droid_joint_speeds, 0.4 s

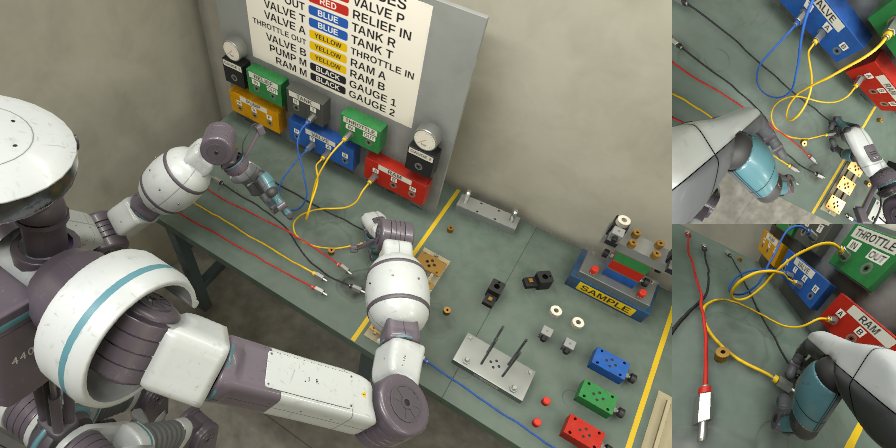R joints 55 53 -49 96 68 -47 -14, 714 -272 799, 3 3 -100, 74 67 4, 16, tips 24 33 133, 26 83 135, 8 54 93. L joints 44 14 -28 119 49 -101 119, 574 -86 967, -16 -90 -40, -39 -32 86, 15, tips 21 -33 153, 23 -83 155, 8 -54 93. Torso joints 500. Base. Camera -68 -651 2067, 50 32 -80, 56 -83 2

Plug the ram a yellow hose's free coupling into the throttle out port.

[0.00, 0.00, 0.00, 0.00, 0.00, 0.00, 0.00, 0.87, 0.000, 0.000, 0.000, 0.000, 0.003, -0.001, 0.000, 0.000, 0.000, 0.00, 0.00, 0.00, 0.00, 0.00, 0.00, 0.00, 0.87, 0.000, 0.000, 0.000, 0.000, 0.000, 0.000, 0.000, 0.000, 0.000, 0.000, 0.000, 0.000, 0.000]
